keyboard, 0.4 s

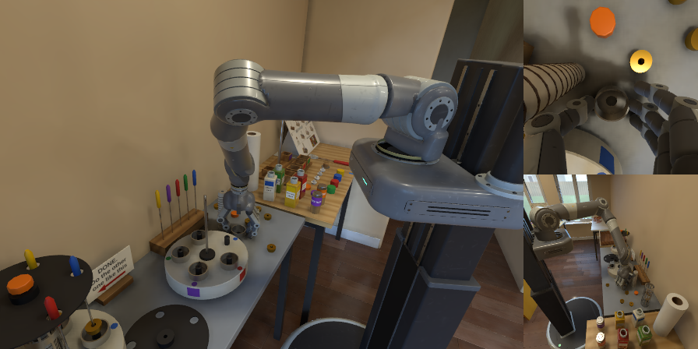R -55 649 868, -1 99 10, 100 1 6, 50, tips 0 -37 176, 30 44 178, 0 37 178, -30 44 178. Base. Camera 677, 2 44 90, 100 -5 0

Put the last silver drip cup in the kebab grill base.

> r3 s1 x15 thumb 0 0 -1 middle 0 -3 0
